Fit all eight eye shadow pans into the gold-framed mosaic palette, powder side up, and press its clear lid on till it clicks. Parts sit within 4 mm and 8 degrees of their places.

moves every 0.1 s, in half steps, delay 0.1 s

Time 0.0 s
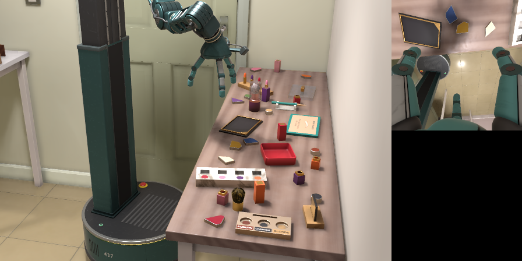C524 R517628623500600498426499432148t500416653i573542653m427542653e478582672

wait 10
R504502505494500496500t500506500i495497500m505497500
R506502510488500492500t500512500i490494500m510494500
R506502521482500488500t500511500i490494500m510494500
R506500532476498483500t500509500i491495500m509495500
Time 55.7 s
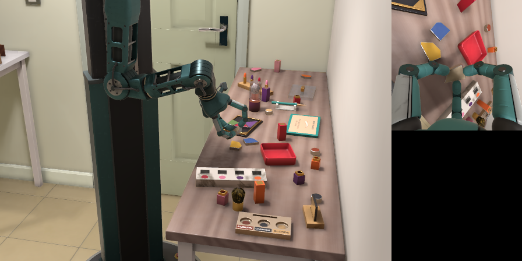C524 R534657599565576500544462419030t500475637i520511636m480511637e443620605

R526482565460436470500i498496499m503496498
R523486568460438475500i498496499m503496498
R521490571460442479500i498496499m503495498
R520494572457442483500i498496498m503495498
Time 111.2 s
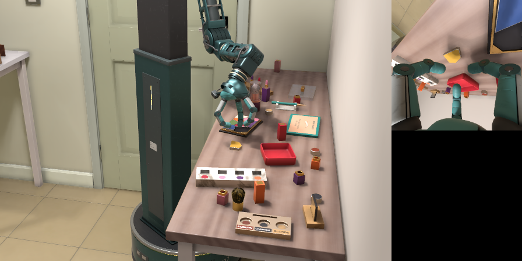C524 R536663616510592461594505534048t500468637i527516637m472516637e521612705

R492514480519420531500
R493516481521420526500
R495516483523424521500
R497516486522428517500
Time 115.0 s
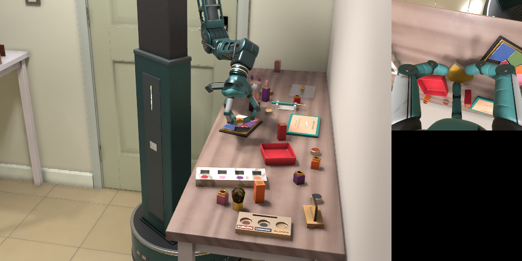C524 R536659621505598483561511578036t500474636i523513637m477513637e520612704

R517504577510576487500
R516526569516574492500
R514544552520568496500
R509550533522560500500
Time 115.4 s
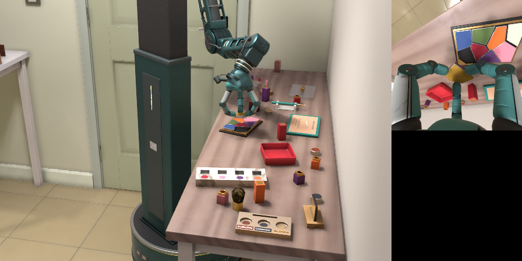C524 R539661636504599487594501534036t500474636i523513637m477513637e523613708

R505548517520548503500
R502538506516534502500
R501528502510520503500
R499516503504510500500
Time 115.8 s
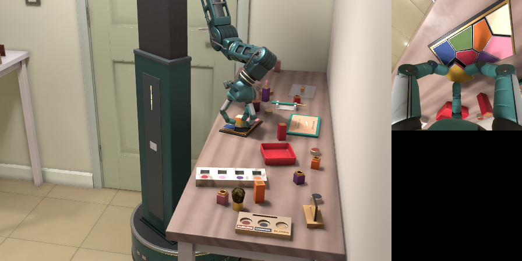C524 R540670640500600499600500502036t500474636i523513637m477513637e527608700

hold
hold
R500500500
hold
R500502500
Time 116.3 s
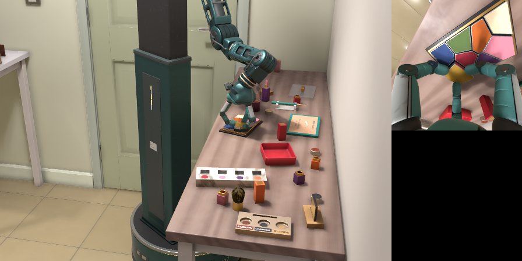C524 R540672640500600500600500500036t500474636i523513637m477513637e528607698

R500506500500502500500
R500508500
R499508498
R500506500
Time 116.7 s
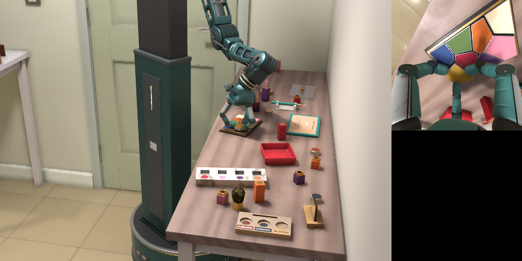C524 R540673640500600500600500499036t500474636i523513637m477513637e528607698

R500504500
hold
R500502500
R500500500
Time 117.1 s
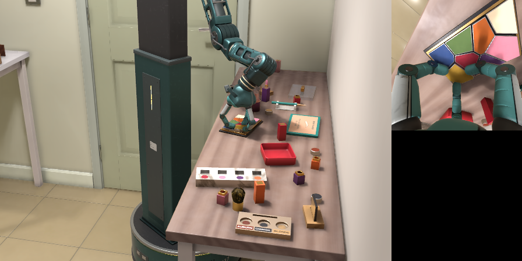C524 R540674640500600500600500499036t500474636i523513637m477513637e528606698

hold
hold
Rt500501499i498499499m503498498
Rt500500501i499500500m501500500
Rt500499500i501501500m499501500
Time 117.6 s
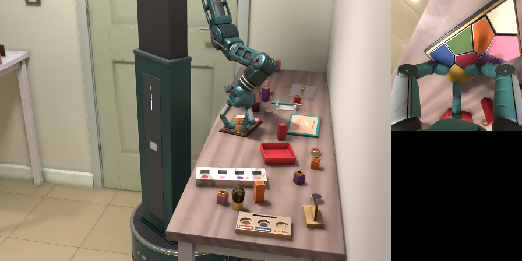C524 R540674640500600500600500499036t500474636i523513637m477513637e528606698

Rt500498500i502501500m498501500
Rt500497500i503502500m497502500
hold
hold
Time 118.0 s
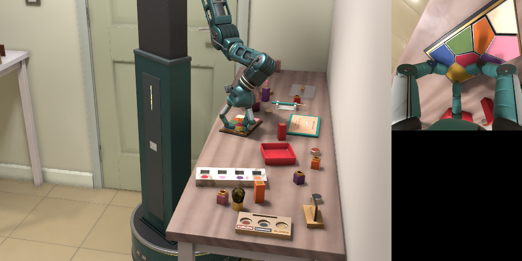C524 R540674640500600500600500499040t500472636i524514637m475514637e528606698

Ri500500499m500500499
Ri500500499
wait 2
R503486501t500503500i498499500m502499500
R506472504496498500500t500506500i496498500m504498500
R512462508485490495500i496498500
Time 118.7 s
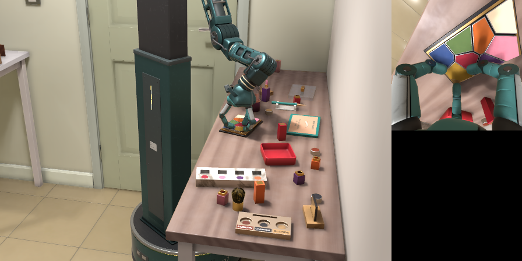C524 R540673640500600500600500499042t500471637i525515636m475515636e528607698

R519458516475482491500t500501500i498499500m502499500
R532452526468478489500t500500499i497498499m503498499
R545450534463474489500t500500499i498499500m502499500
R557454542462470485500t500500499i498499499m502499499
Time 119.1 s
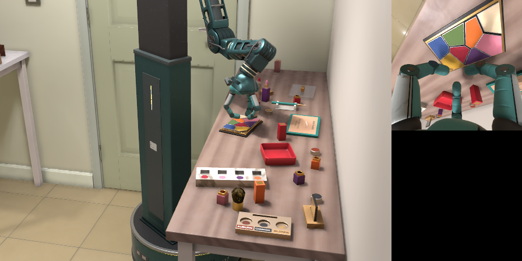C524 R545664642507598483599495511034t500475636i522513636m478513636e525613710

R568458548462466485500t500503499i496498498m504498498
R576462556464464484500t500500501i499500500m501500500
R579466564466462485500t500502500i497498499m503499499
R580472572473460487500t500500501i502501502m498501502
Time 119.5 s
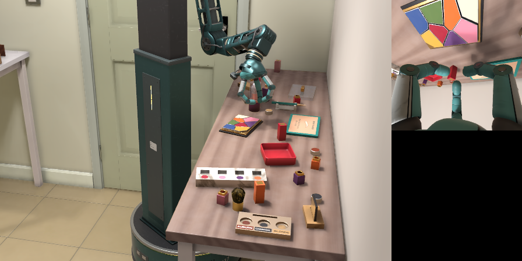C524 R560654652524589461593491536028t500477635i518511635m481511635e519619727

R579476574478460487500
R577482577483460489500i502501501
R576486578487462494500
R573488581490462497500
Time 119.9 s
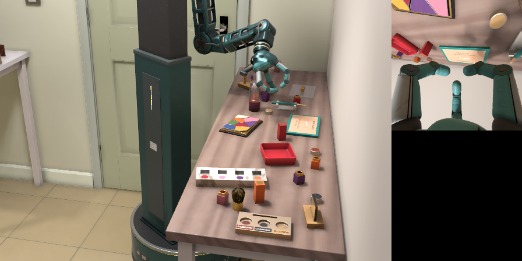C524 R577648668543578455577493563030t500477636i520511637m480512637e512621737

R568490585494460500500
R565494588497460503500
R564498591500460506500
R560500593502460510500
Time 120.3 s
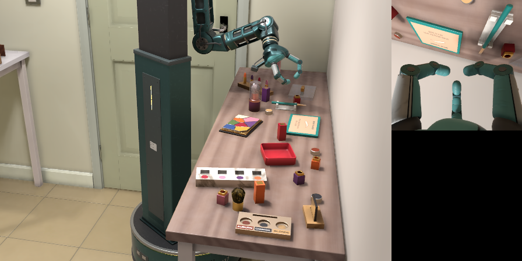C524 R593646686554576465556498583030t500477636i520511636m480512637e511621739

R554504595501462514500
R551508598504462520500
R548512599503460525500
R544518596504460531500
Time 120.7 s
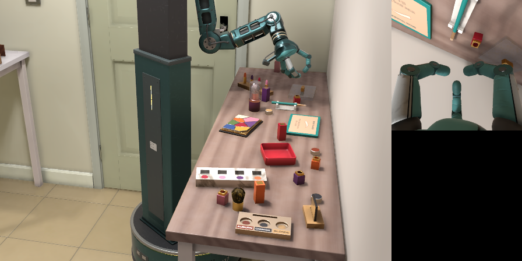C524 R605647708553583482531501595030t500477636i520512636m480512637e517620739

R539524594504462537500
R532530588503464540500
R527536580503466540500
R520540563502472538500
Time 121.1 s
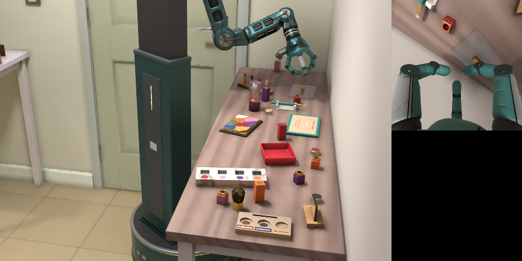C524 R613652728533594496502504600030t500477636i520512636m480512637e531617743

R514542546501476534500
R509538529500482528500
R505534517500486522500
R503526507500490515500
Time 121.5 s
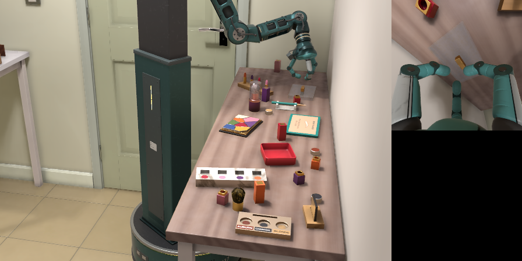C524 R616661739508600500483501599030t500477636i520512636m480512637e544612746

R501520504501494508500
R500510500
R500504500500500500500
hold
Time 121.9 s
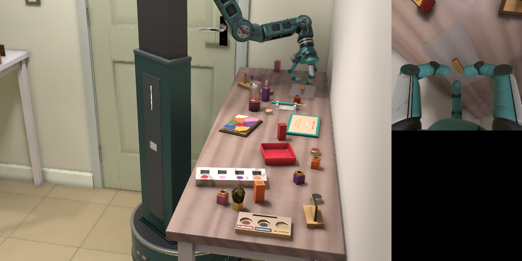C524 R616666741500600500478500597030t500477636i520512636m480512637e547610747

hold
R500510500
R500522500
R498528501
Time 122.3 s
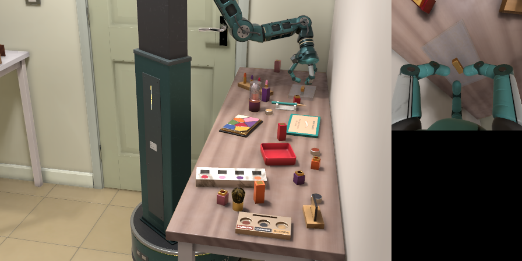C524 R616667741500600500478500598030t500477636i520512636m480512637e547610747

R500528500
R500522500
R500514500
R500508500
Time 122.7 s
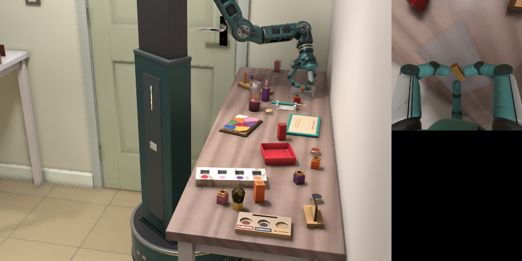C524 R616673741500600500478500598030t500477636i520512636m480512637e547610747

R500506500
hold
hold
hold
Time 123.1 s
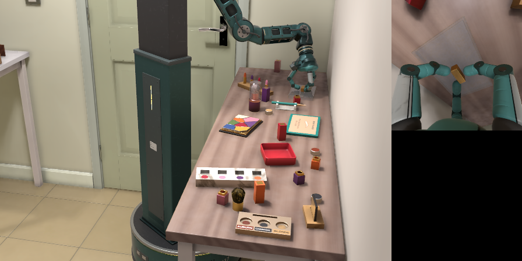C524 R616674741500600500478500598030t500477636i520512636m480512637e547610747

Rt500505500i496498500m505497500
hold
Rt500505500i496498500
Rt500504500i496498500m505497500
Rt500501500i500500499m505497500
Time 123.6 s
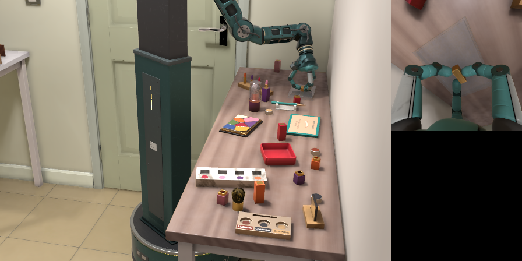C524 R616674741500600500478500598021t500482637i517510637m484509637e547610747

Rt500498500i500500499
Rm506497499
Rm506497499
Rm506497499
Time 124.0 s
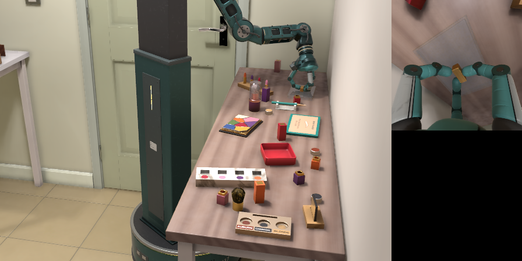C524 R616674741500600500478500598020t500481637i518510637m487507638e547610747

Ri499500500m506496499
Rm507496498
Rm507496498
Rt500502499i497498498m504497496
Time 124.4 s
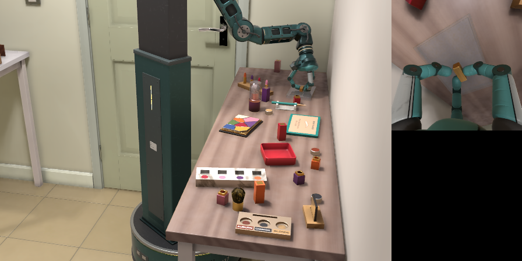C524 R616673741500600500478500598019t500480637i519511637m490506639e547610747

Rt500505497i493496495m508495493
Rt500508496i489494493m512493490
Rt500507496i488493492m513493489
hold
Rt500502499i488493493
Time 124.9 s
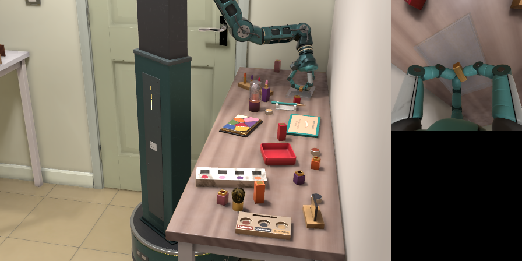C524 R616674741500600500478500598013t500488632i518511636m491505638e547610747

hold
hold
R499492498499500498500
R499476496500502496500
R497462493500502489500
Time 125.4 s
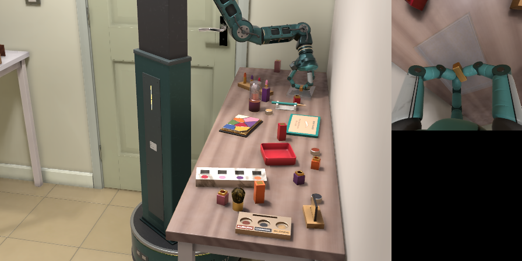C524 R616673740501600500478500598012t500489632i518511636m491505638e547610747

R495452487499502477500
R488446475498502467500
R482440460497502460500
R476438443495504459500
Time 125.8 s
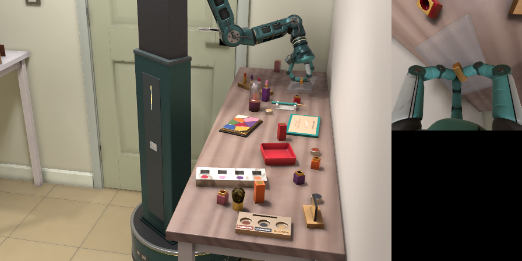C524 R614660735524597499480506598012t500489632i518511636m491505638e532617744

R469440426490506459500
R463446416487506460500
R458454409482506466500
R452462405479508474500
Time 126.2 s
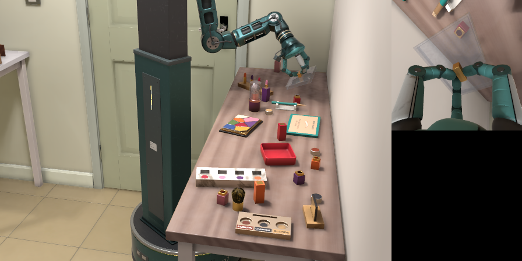C524 R608649720548587491487518598012t500489632i518511636m491505638e517620741

R447468403477510481500
R440476403478510487500
R437482404479510495500
R432488409479512502500
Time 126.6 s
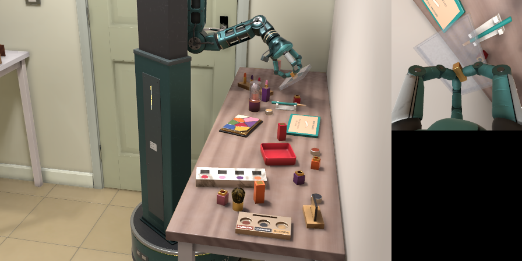C524 R596643698557578474496534594012t500489632i518511636m491505638e501621741

R429492412481512507500
R425498413486512514500
R422502417490512519500
R417510421494512522500
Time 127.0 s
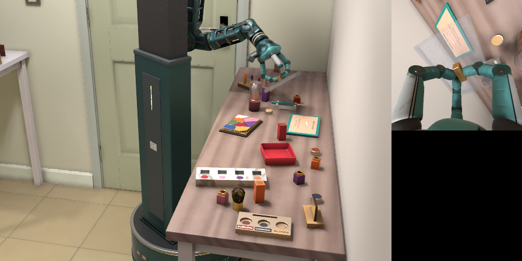C524 R580641679549578461501544590012t500489632i518511636m491505638e495620745

R414516424499512526500
R414526428508510531500
R415534432517510532500
R421544441525508531500
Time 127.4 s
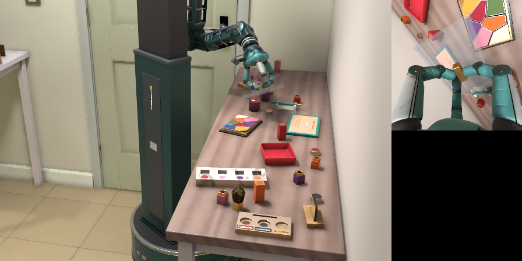C524 R561646663529587461499541591012t500489632i518511636m491505638e498620747

R429552450531506529500
R442556462532504526500
R457558474532504522500
R474554484530502516500
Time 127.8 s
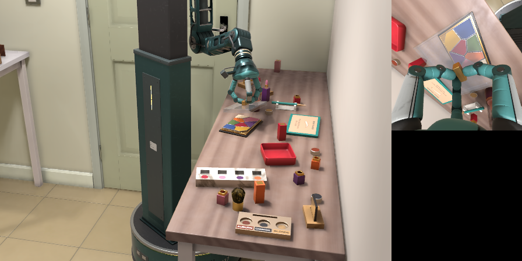C524 R546658653509598481497519598012t500489632i518511636m491505638e507621738

R486544491527502513500m512493490
R493534494519502510500
R499526496510502505500
R500516500505500502500
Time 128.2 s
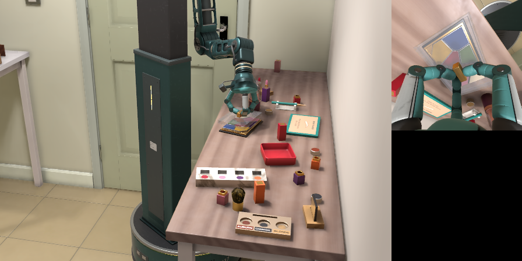C524 R543667652501600499497501600012t500489632i518511636m491505638e512620729

hold
hold
hold
R504502500497498497500
R509506501496494495500
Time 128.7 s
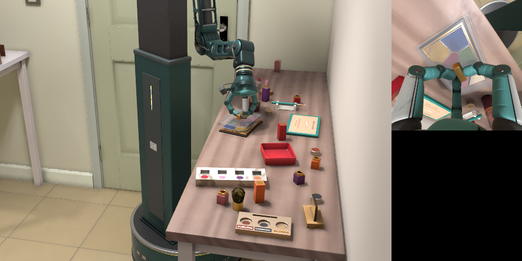C524 R543669652500600500497500600012t500489632i518511636m491505638e513620728

R507506502499494496500
R503504501
R500506500
R500510500
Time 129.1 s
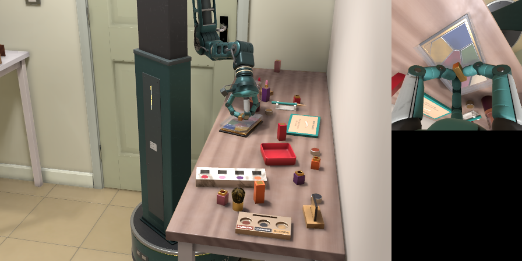C524 R544670652503600499494501600012t500489632i518511636m491505638e512620729

R500508500
R500504500
R500502500
hold
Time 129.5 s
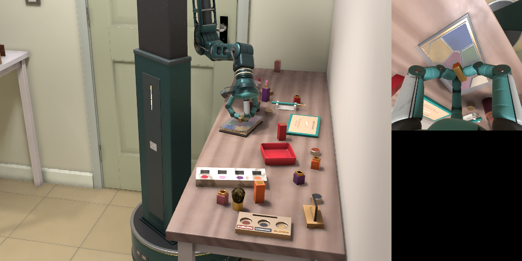C524 R544671652503600499494501600012t500489632i518511636m491505638e512620729

hold
R500500500
R502502499
R502504499
R500504500
